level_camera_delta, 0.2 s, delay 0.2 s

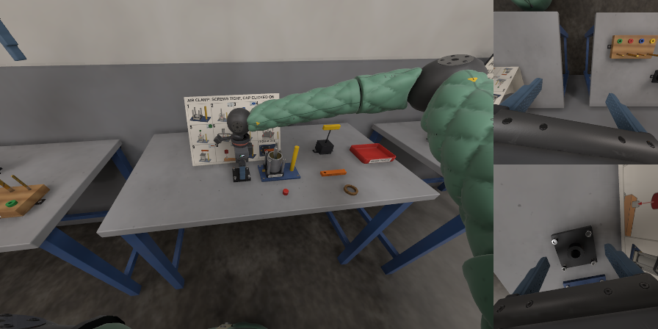R -22 458 515, 0 100 0, -13 0 99, 95. L -597 56 465, 0 100 0, -99 0 10, 110. Base. Camera 503, 0 65 76, 100 0 0

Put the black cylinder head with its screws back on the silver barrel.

R500530500500499500500 L500500500500500500500 B500500500
